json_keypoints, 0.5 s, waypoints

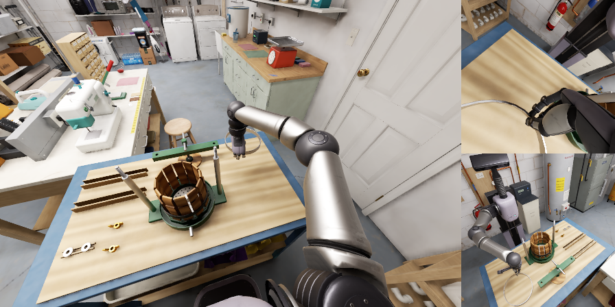R 563 -196 995, 36 -18 -92, -88 26 -40, 0, tips 15 33 104, 19 42 102, 2 41 101, -8 34 55. Base. Head -16 47. Camera 129 -24 1499, 65 -18 -74, -27 -96 0
{"arm": {"points": [520.5, -173.9, 1105.3, 572.2, -198.4, 999.3, 554.5, -193.2, 991.4], "thumb": [14.8, 32.7, 104.4], "index": [19.0, 41.9, 102.0], "middle": [2.0, 41.2, 101.3], "ring": [-8.4, 33.7, 55.4]}, "base": [0.0, 0.0, 0.000], "head": [-0.276, 0.824]}

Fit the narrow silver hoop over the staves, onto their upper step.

{"arm": {"points": [517.7, -67.5, 1187.8, 570.6, -91.8, 1082.4, 553.0, -86.8, 1074.3], "thumb": [17.6, 57.8, 92.2], "index": [16.3, 30.5, 95.8], "middle": [3.0, 42.2, 103.3], "ring": [-8.4, 33.7, 55.5]}, "base": [0.0, 0.1, 0.000]}
